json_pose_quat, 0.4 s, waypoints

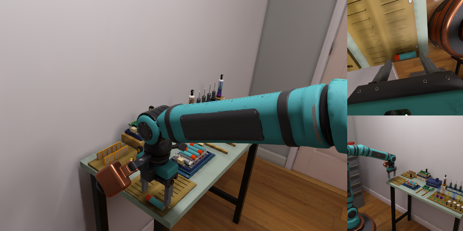R 609 46 826, 0 0 -100, -99 -15 0, 74. Camera 201 407 1348, 63 -64 -45, -69 -72 6
{"arm": {"position": [0.609, 0.046, 0.826], "rotation": [0.001, 0.759, -0.651, 0.002], "gripper": 0.074}}

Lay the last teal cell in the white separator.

{"arm": {"position": [0.608, 0.046, 0.807], "rotation": [-0.001, 0.756, -0.655, 0.000]}}
